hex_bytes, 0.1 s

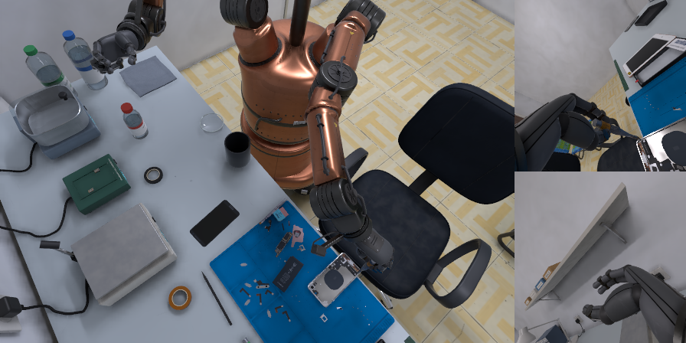R -251 410 446, 49 -15 -86, -87 -12 -48, 29, tips 13 18 105, 20 60 105, 5 60 105, -9 34 55. L 277 676 125, 19 97 -11, -81 22 54, 5, tips 7 -30 102, 18 -47 105, 5 -49 106, -8 -26 62. Camera 793, 3 88 47, 100 -3 0

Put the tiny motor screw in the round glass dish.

800800800800800800A198008008008008008008008008008008008008077F37DD800800800FFF800800800800800800800800800800800800
